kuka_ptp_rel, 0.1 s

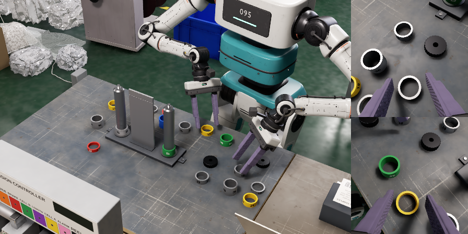R joints 38 38 -78 133 32 -73 -152, 311 -9 44, 26 43 -87, 86 -52 0, 62. L joints 13 65 -42 131 40 -60 -153, 395 217 44, 43 -26 -86, -51 -86 0, 62. Torso joints 396. Base. Camera 1425 889 1187, -57 -54 -62, -69 72 1

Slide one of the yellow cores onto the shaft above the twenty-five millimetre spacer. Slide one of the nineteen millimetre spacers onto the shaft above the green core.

R: PTP_REL {A1 -0.10, A2 0.45, A3 -0.19, A4 0.10, A5 -0.18, A6 0.75, A7 -0.54}
L: PTP_REL {A1 0.02, A2 -0.02, A3 -0.02, A4 0.04, A5 -0.04, A6 -0.05, A7 0.04}
